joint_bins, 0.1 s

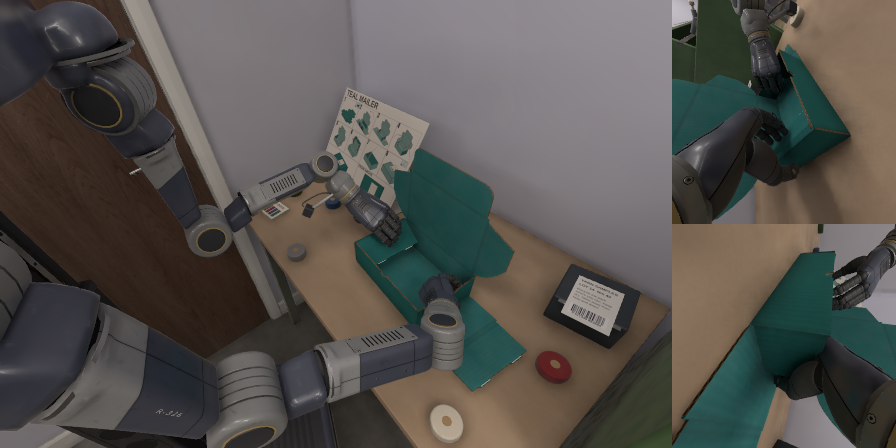R joints -8 28 0 43 63 -47 -147, 607 -10 19, 73 17 -67, -22 97 0, 0, tips 15 37 124, 23 48 124, 4 50 124, -12 51 122, -27 51 109. L joints -7 10 25 83 38 -70 -102, 512 202 66, 42 9 -90, -36 93 -8, 47, tips 15 -17 124, 21 -81 126, 4 -77 125, -13 -78 122, -27 -80 110. Torso joints 675. Base. Camera 330 -366 649, 9 74 -66, 97 -22 -12

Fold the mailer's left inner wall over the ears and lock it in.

128 128 128 128 128 128 128 0 128 128 128 128 128 128 128 128 128 128 128 128 128 128 128 128 126 127 124 128 135 116 107 128 128 128 128 126 127 128 128 128 128 129 128 128 128 128 128 128 128 128
